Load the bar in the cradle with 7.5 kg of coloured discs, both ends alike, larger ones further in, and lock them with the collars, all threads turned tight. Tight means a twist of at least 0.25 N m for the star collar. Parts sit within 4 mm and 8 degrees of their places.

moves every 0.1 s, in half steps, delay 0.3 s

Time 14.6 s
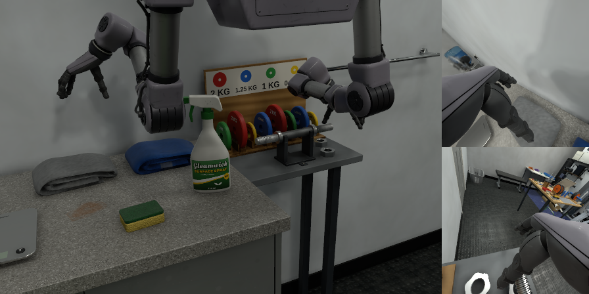C522 R600611573506597522596500473096t515488623i526605624m505606625r484606622l460602603e590568490 L396567534491599511599510494096t515512623i526395624m505394625r484394622l460398603e462566469

hold
R500496500 L500496500
R500484500e500484500 L500484500e500484500
R500466500e500466500 L500466500e500466500
R500454500e500456500 L500452500e499456502
R500448500e502456501 L500448500e497456505
R500450500e502458501 L500452500e498456503
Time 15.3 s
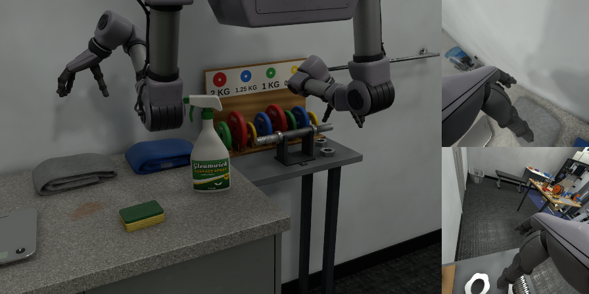C522 R600609573506597522596500473096t515488623i526605624m505606625r484606622l460602603e590567490 L396565534491599511599510494096t515512623i526395624m505394625r484394622l460398603e462565469

R500456500e500458500 L500456500e499458502
R500460500e500458500 L500460500e500458500
R500460500e500458500 L500458500e500458500
R500460500e500458500 L500460500e500458500
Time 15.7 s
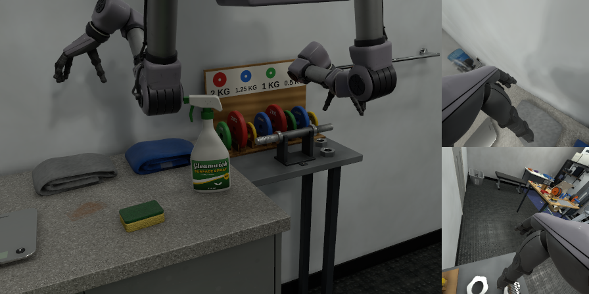C522 R600598573506597522596500473096t515488623i526605624m505606625r484606622l460602603e590557490 L396554534491599511599510494096t515512623i526395624m505394625r484394622l460398603e461555470

R500462500e500458500 L500462500e501458498
R500472500e498458499 L500472500e504460493
hold
hold
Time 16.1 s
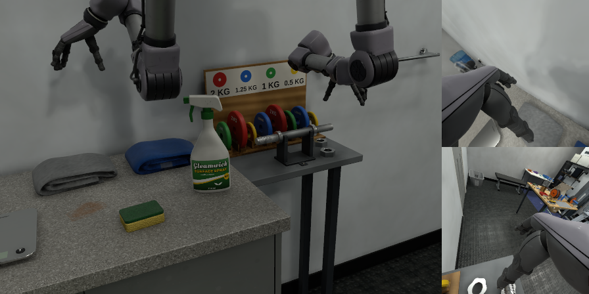C522 R600589573506597522596500473096t515488623i526605624m505606625r484606622l460602603e590549490 L396546534491599511599510494096t515512623i526395624m505394625r484394622l460398603e461547470

hold
hold
hold
hold
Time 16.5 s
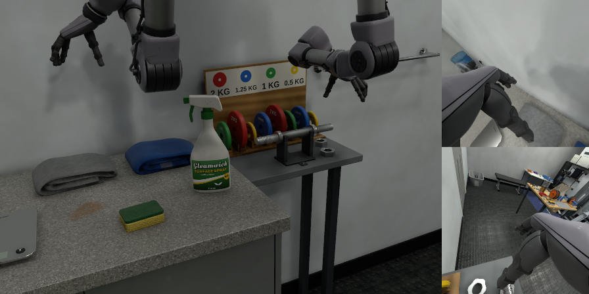C522 R600587573506597521596500473096t515488623i526605624m505606625r484606622l460602603e590543490 L396543534491599511599510494096t515512623i526395624m505394625r484394622l460398603e462541469

Lm500507500r500502500
Lm500533494r502520501l502508504
Lm500555473r504552487l508536505
Li500501500m500550457r505562457l512560485
Lm500527461r503541447l510553457
Lr500513461l505526455
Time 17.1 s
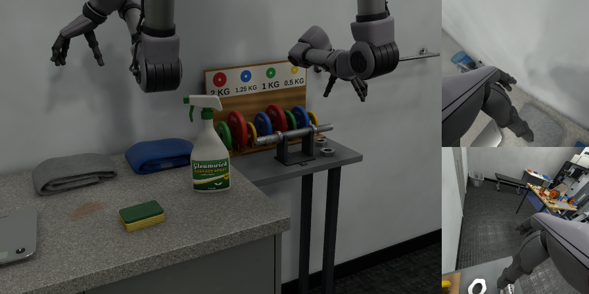C522 R600587573506597522596500473096t515488623i526605624m505606625r484606622l460602603e590543490 L396543534491599511599510494092t515512623i526395624m505417623r485407623l461403606e462542469

Li500499500m500502492r500501484
Lm500501494r500500495l500499491
Ll500499496
Rm500493500r500499500
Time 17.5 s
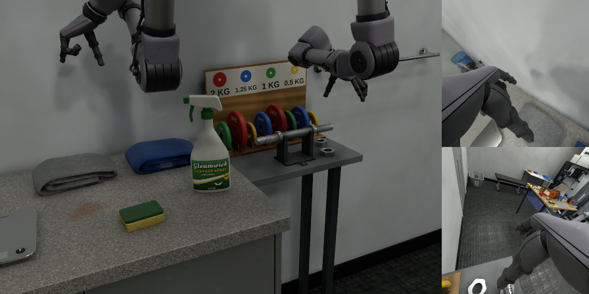C522 R600587573506597522596500473096t515488623i526605624m505606625r484606622l460602603e590543490 L396543534491599511599510494072t515512623i526395624m505456578r489460568l473463564e462542469

Rm500467494r502480500l502492504
Rm500445473r504448487l508464505
Ri500499500m500449457r505438457l512440485
Rm500473461r503459448l510447457
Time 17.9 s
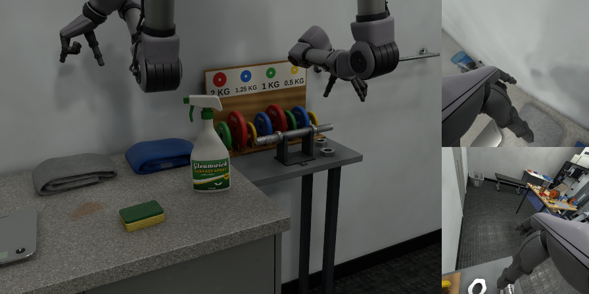C522 R600587573506597522596500473096t515488623i526605624m505601625r484605622l460602603e590543490 L396543534491599511599510494072t515512623i526395625m505457574r489460566l473462560e462542469

Rm500492478r500487461l505474455
Ri500501500m500498492r500499484
Rm500499495r500500495l500501491
R501498503500498500500t500501500i499494501r500500498l500501496
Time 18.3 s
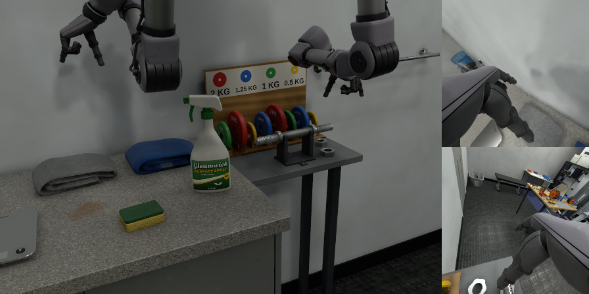C522 R600587573506597522596500473072t515488623i526604625m505544580r489540571l473536570e590543490 L396543534491599511599510494072t515512623i526395625m505457574r489460566l473462560e462542469

R507490511506486497500t500505501i499490501
R517480522513470494500t500508501i499488500
R524468530516452489500t500510501i499490500
R524456538518438485500t500510500i499490500
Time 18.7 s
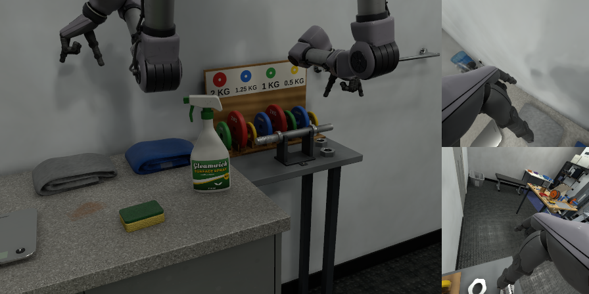C522 R600586574506597523597500477066t515490623i525599626m505543575r489540566l473538560e591543489 L396543534491599511599510494072t515512623i526395625m505457574r489460566l473462560e462542469

R518450536517430480500t500511500
R513452529512430477500t500511500i500495500
R506460522505428475500t500506500i500496500
R504470514500430477500t500505500
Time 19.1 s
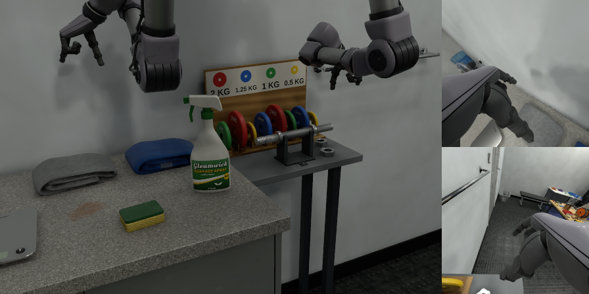C522 R604579581504594535599492511049t515501624i524587626m505543575r489540566l473538560e598541484 L396543534491599511599510494072t515512623i526395625m505457574r489460566l473462560e462542469

R501488503492430474500t500507500i499492500m500500499r500500499l500500499
R503504495486430476500t499500500i500499500r500500499l500499500
R505522487481432477500t500501500i500498500
R508534482478432475500t500498500i500503500r500500501
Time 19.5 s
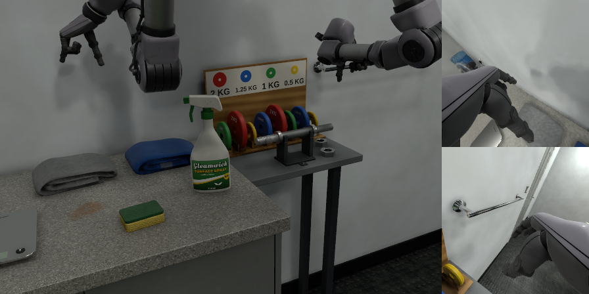C522 R606572585501593538578476557038t515510624i524582626m505543575r489540566l473538560e614534477 L396543534491599511599510494072t515512623i526395625m505457574r489460566l473462560e462542469

R508546475478434478500r500500501
R509554468479432481500l500501500
R513558462481430482500
R511558458486430485500
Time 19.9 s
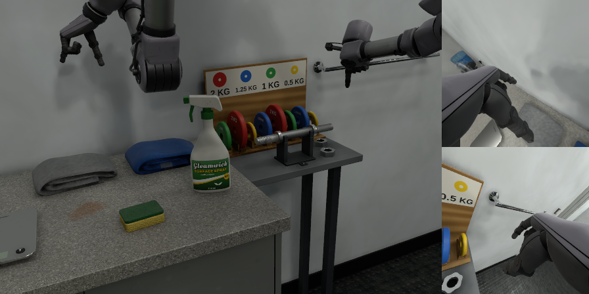C522 R607577582503597525536476590036t515511624i524580626m505543574r489540566l473537560e631523475 L396543534491599511599510494072t515512623i526395625m505457574r489460566l473462560e462542469

R508554456492432490500
R506546455497436494500
R503538455503442495500
R502530457505448499500
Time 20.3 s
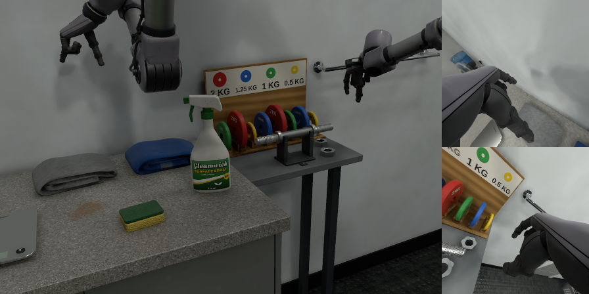C522 R609590572505599515479486597037t515511624i524581626m505543574r489540566l473538560e643510476 L396543534491599511599510494072t515512623i526395625m505457574r489460566l473462560e462542469

R499526458507452500500
R499520462510456499500
R497518459513456501500
R496516451518452501500
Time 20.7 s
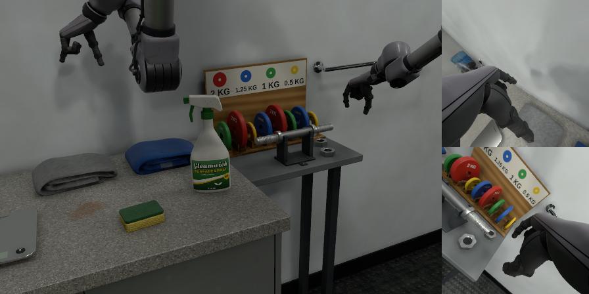C522 R609597563501598520442484580037t515511624i524581626m505543574r489540566l473538560e646506474 L396543534491599511599510494072t515512623i526395625m505457574r489460566l473462560e462542469

R493516445522448502500
R488518437527444502500
R486522434533440503500
R481528438538440502500
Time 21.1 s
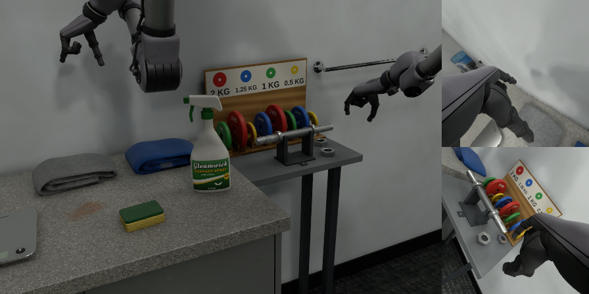C522 R608600555494595530421477557037t515511624i524582626m505543574r489540566l473538560e646506472 L396543534491599511599510494072t515512623i526395625m505457574r489460566l473462560e462542469

R468544456546444497500
R457560482550452490500
R444576525548462482500
R437584560547472476500
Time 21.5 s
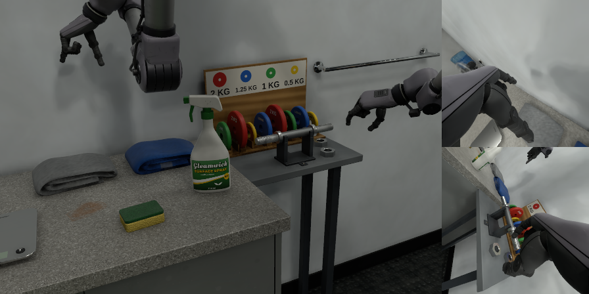C522 R604605543477585548406467512037t515511624i524582626m505543574r489540566l473538560e641510468 L396543534491599511599510494072t515512623i526395625m505457574r489460566l473462560e462542469

R439568571535484476500
R456544555522492483500
R480522530509498489500
R493508512503500495500
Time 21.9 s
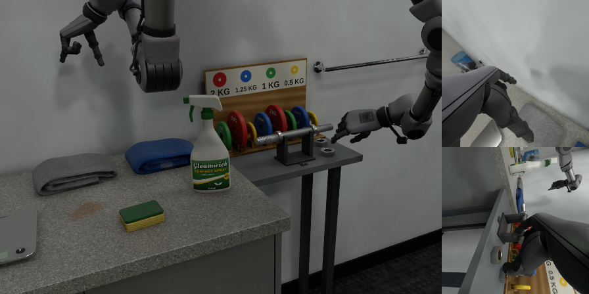C522 R592620550472567569404481479037t515511624i524582626m505543574r489540566l473538560e625527474 L396543534491599511599510494072t515512623i526395625m505457574r489460566l473462560e462542469

hold
hold
R497506505
R497514510
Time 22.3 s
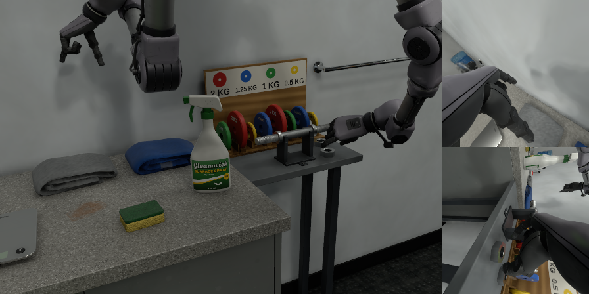C522 R588624555475564573403490476037t515511624i524582626m505543574r489540566l473538560e617533479 L396543534491599511599510494072t515512623i526395625m505457574r489460566l473462560e462542469

R493522517500498500500
R492530521
R491530523
R493526519t500502500i500498500
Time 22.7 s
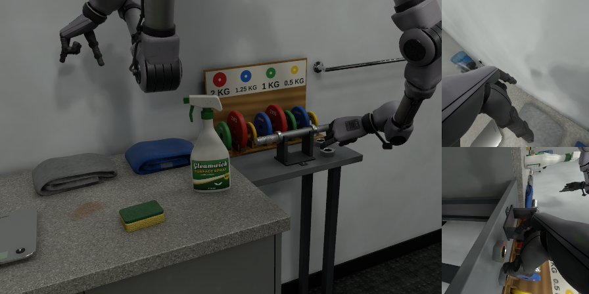C522 R587626557475564573403490476037t515511624i524582626m505543574r489540566l473538560e616534481 L396543534491599511599510494072t515512623i526395625m505457574r489460566l473462560e462542469

R496518514t500504500i500496500r500500499 L500500500
R497510510t500511499i499489499m500500498r500500498l500500498
R499506502t499500500i500499500m500500501r500500499l500499500
Rt500498500i500502500m500500501r500500501
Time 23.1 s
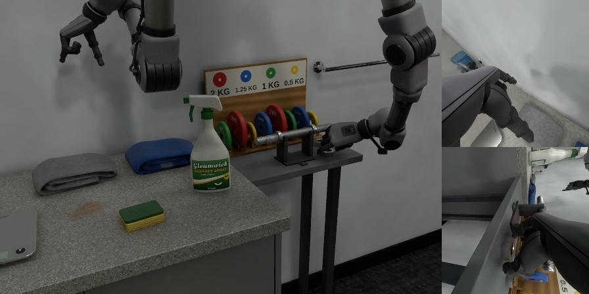C522 R586632561475564572404490475036t515511624i524581626m505543574r489540566l473538560e610538489 L396543534491599511599510494072t515512623i526395625m505457574r489460566l473462560e462542469

Ri500503500r500500501l500500501
R500500500500498500500
hold
hold
R500500500t500502500i500498500
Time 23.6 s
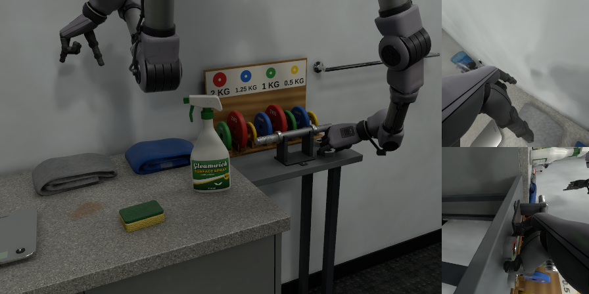C522 R586633562475564572404490475033t515513624i523579626m505543574r489540566l473537560e609538491 L396543534491599511599510494072t515512623i526395625m505457574r489460566l473462560e462541469

Rt500506500i499495500
Rt500509500i499492500
Rt500499500i499490500
Rt501516498i499484497m500500499r500500499l500500499
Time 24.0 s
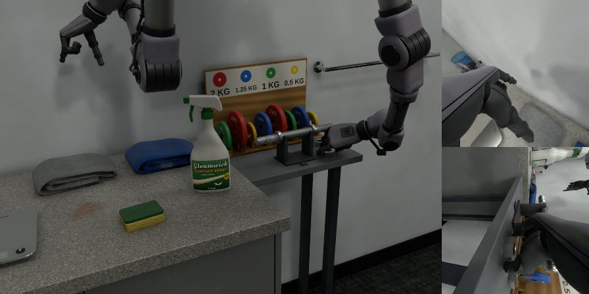C522 R586633562474564572404490475031t515515624i523578626m505543574r489540566l473538560e609538492 L396543534491599511599510494072t515512623i526395625m505457574r489460566l473462560e462541469

Rt503534490i497469489m500500497r500500497l500500497
Rt505550481i496459481
R503492495m500500497r500500497l500500497
R504482489t509548480i496457479m500500497r500500497l500500498
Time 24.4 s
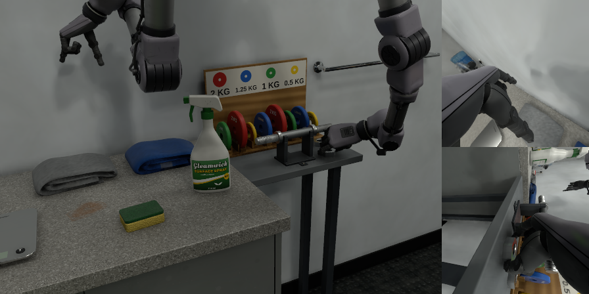C522 R585633562474564572404490475029t514515624i523574626m505543574r489540565l473538559e609538492 L396543534491599511599510494072t515512623i526395625m505457574r489460566l473462560e462541469

R508470482t512547481i496456479m500500497l500500498
R506460474t513545482i496454478m500500497r500500497l500500498
R496462456500496500500
R477470440499492502500t511544482m500500497r500501497l500501498
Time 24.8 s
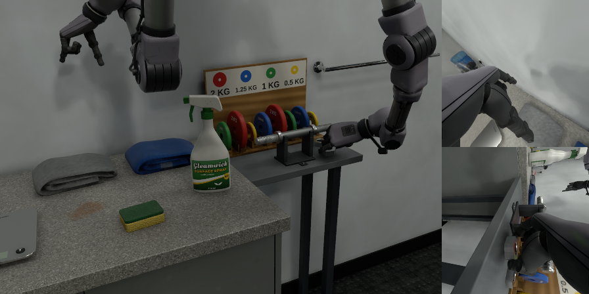C522 R586630560474564572404490475024t510521623i523576625m505543569r489540561l473538555e612537487 L396543534491599511599510494072t515512623i526395625m505457574r489460566l473462560e462541469

R447484429501490503500
R423496426502490501500m500500497r500501498l500501498
R407500433500490500500
R399500443500492500500
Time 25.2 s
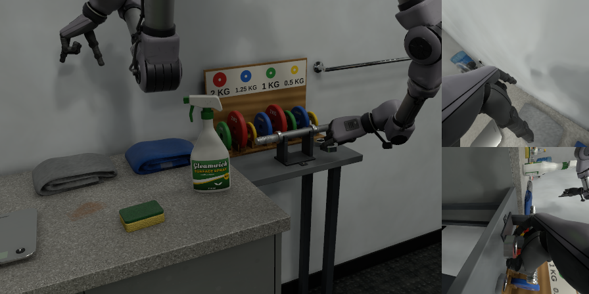C522 R583624550471565571405489471025t512520624i523576625m505543566r488541558l473538553e617533477 L396543534491599511599510494072t515512623i526395625m505457574r489460566l473462560e462541469

R391500456500492500500t510544482m500501499r500501499l500501499
R386500461499492502500
R386498469499492502500
R385496471500492500500
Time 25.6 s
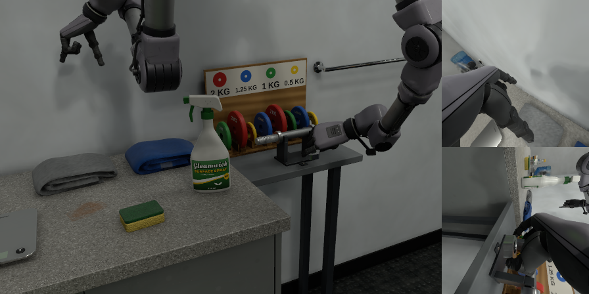C522 R563624537467564569407490466024t513521624i523576625m505543564r488542557l473539552e610533465 L396543534491599511599510494072t515512623i526395625m505457574r489460566l473462560e462541469

R383498475500490500500
R387498475499490502500
R409502481499490502500
R435504487500490500500
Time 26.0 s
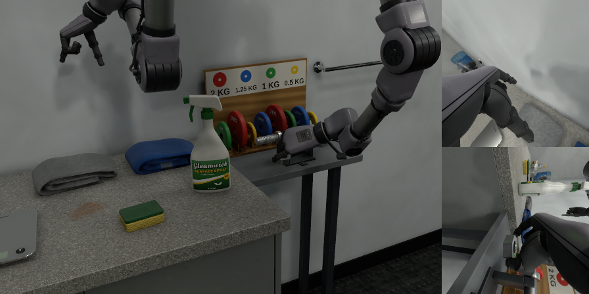C522 R539623530464564568409490461025t514521624i523576625m505544563r488542556l472540551e597535459 L396543534491599511599510494072t515512623i526395625m505457574r489460566l473462560e462542469

R467504492
hold
R501500498
hold
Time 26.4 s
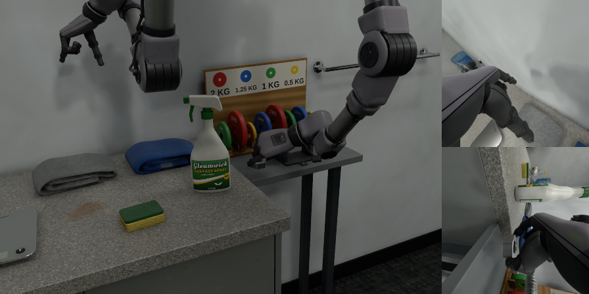C522 R521624526459564565411490455025t514521624i523576625m505544563r488542556l472540551e584537458 L396543534491599511599510494072t515512623i526395625m505457574r489460566l473462560e462542469

R501500503499500502500
R499508506503500506500
R497518510507500511500
R493528517510500518500
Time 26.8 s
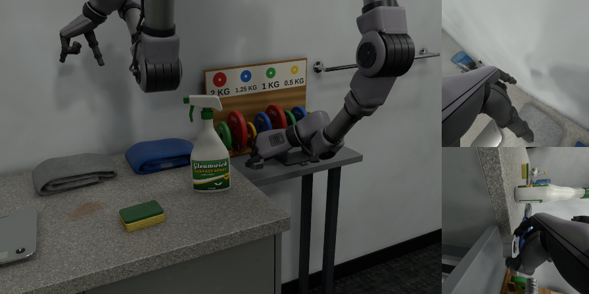C522 R521624526459564565412490454025t514521624i523576625m505544563r488542556l472540551e583537458 L396543534491599511599510494072t515512623i526395625m505457574r489460566l473462560e462541469

R492534521514500520500
R493528519511500513500
R495518513
R496512507
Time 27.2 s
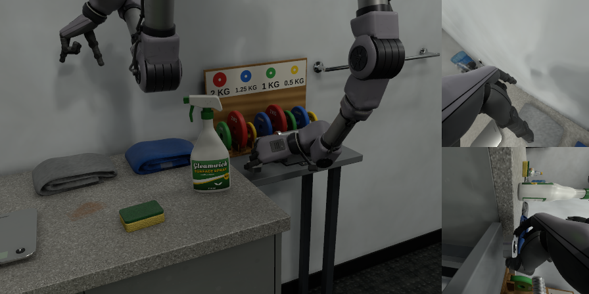C522 R520628528453556568413483454025t514521624i523576625m505544563r488542556l472540551e581539464 L396543534491599511599510494072t515512623i526395625m505457574r489460566l473462560e462541469

R497508505
R496504502
hold
hold
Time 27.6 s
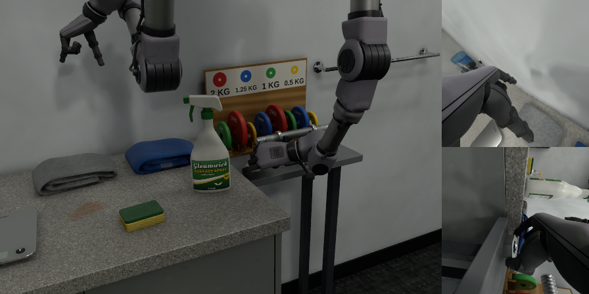C522 R518632531451552570414482453025t514521624i523576625m505544563r488542556l472540551e578542473 L396543534491599511599510494072t515512623i526395625m505457574r489460566l473462560e462541469

hold
Rt508534488i497462486
Rt503512498i499486498
Rt499500500i500501500
Rt499500500
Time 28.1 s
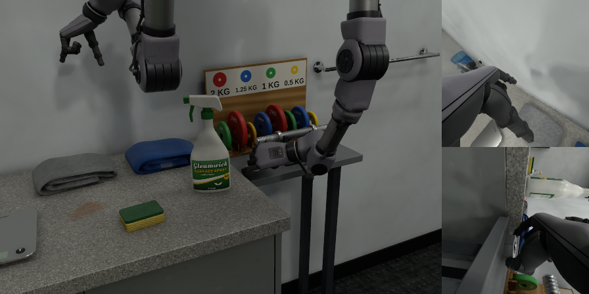C522 R518632531451552570414482453025t514521624i523576625m505544563r488542556l472540551e577542473 L396543534491599511599510494072t515512623i526395625m505457574r489460566l473462560e462541469

Ri500501500
Rt500500499
Rt500498500i500502500
Rt501494500i501505500m500499503r500499503l500499502
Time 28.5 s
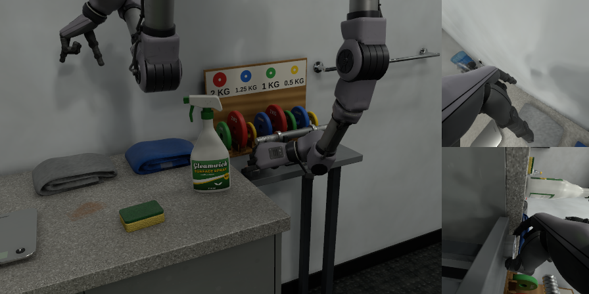C522 R518632531451552570414482453028t513518624i523578625m505544563r488542556l472540551e577542473 L396543534491599511599510494072t515512623i526395625m505457574r489460566l473462560e462541469

Rt501493500m500500506r500499505l500499504
Rt501496500i500502500m500499507r500499505l500498506
R503498499t501499500i500499500m500500506r500499506l500499505
R508484491t501501501i500498500m500500505r500499505l500499504
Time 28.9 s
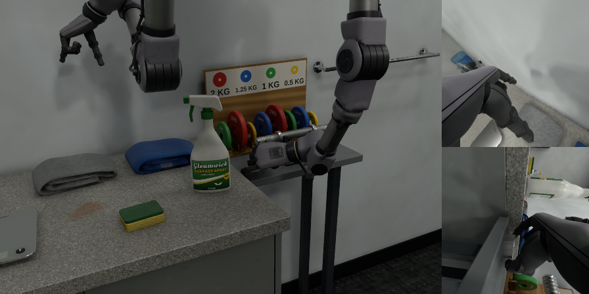C522 R518632531451552570414482453032t514516624i524581626m505544564r488542557l472539551e577542473 L396543534491599511599510494072t515512623i526395625m505457574r489460566l473462560e462541469

R514468480i500498500r500499504
R516458472i500497500
R514458476i500498500m500500501l500500501 L497500498501498503500t500498501i500502501
R502468489497498501500t500504500i500496500 L481492493505494512500t500495501i499505501
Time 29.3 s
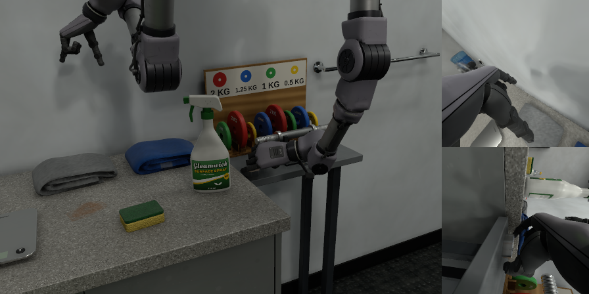C522 R519631531451552570414482453036t515512624i524582626m505543572r489540564l473538558e578542471 L396543534491599511599510494072t515512623i526395625m505457574r489460566l473462560e462541469

R488478500496496500500t500507500i499493500 L464484486510490527500t500492501i499508501
R482480508494496499500t500510500i499490500 L446468477517486545500t500490501i499509500
R483480506494496499500t500504500i500495500 L439454473523488560500t500489501i499510500
R479478508495494497500t500504500i500496500 L452444479523498567500i499510500
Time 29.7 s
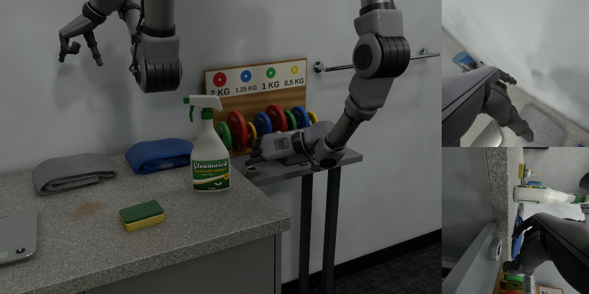C522 R521623526451553569414482453033t515513625i523579626m505543574r489540566l473537559e583538461 L395543534487598512599513496069t515511623i526398625m505457574r489460566l473462560e461542468

R474474513493494496500t500502499i500496499 L473440491522512569500t500496499i499510500
R469470517492494498500t500511497i499488497m500500498r500500498l500500498 L505450503518530564500t500498498i499510500
R465466519492494498500t500501500i500499500m500500501r500500501l500501500 L533466515511544555500t500495499i499511500
R463466523492494498500t500507499i499495499m500500499r500500499l500500499 L563488523501554545500t500492500i499511500
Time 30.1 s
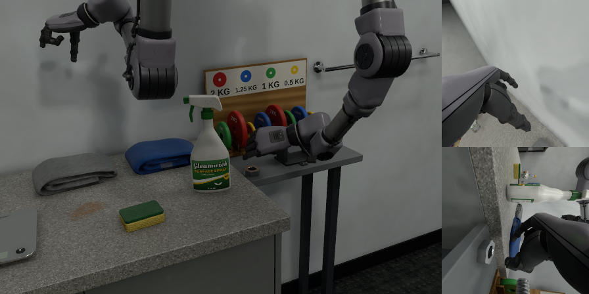C522 R517619527449557565415481451021t515521625i523571626m505543574r489540566l473537560e583538460 L382533529451584522587549506049t515497626i524410626m505457574r489460566l473462560e460543456

R463466523493494496500t500496501i501506501m500500501r500500501l500500501 L586506528493562535500t500490500i499511500
R466466522493494496500 L598518528487566525500t500490500i500505500
R467466525492494498500 L599520526486566520500t500491500i500504500
R468466530492494498500i500502501 L593516527485562517500t500491500
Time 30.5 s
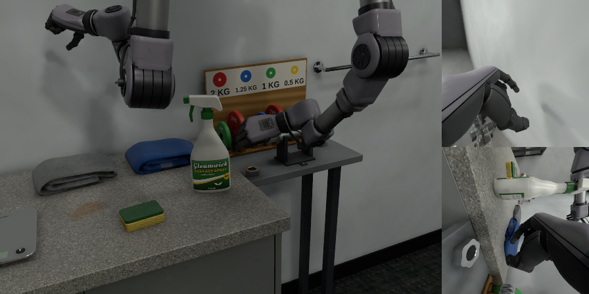C522 R510612531448562560417480448013t515527624i522565625m505543574r489540566l473538559e581538461 L387524533432557545560579490037t515492624i523424626m505457574r489460566l473462560e461542436

R468466530492494498500 L588512529485558517500t500498500i500507499
R468466530492494498500 L578506530488554516500t501485497i499518495m500500498r500500497l500500498
R471468529492496498500 L567504528489548514500t500499500i500499500m500500501r500500499l500501500
R470466531492494498500 L561504527489544514500t500499500m500500501r500500501e464490495
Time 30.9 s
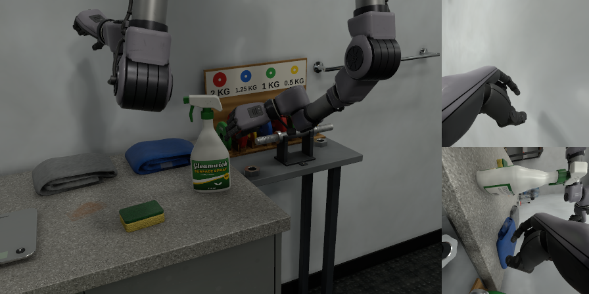C522 R503606536448566554418480446017t515524624i522569625m505543574r489540566l473538559e579540465 L408528539448553567535585460022t515481625i522431626m505457574r489460566l473462560e462539421

R472468532493494496500 L559504526490542513500t499504501l500500501
R471466534493494496500 L556508526489542514500r500500501
R472468532490494497500 L555516528486542515500
R472466532490494497500 L561534531478544517500
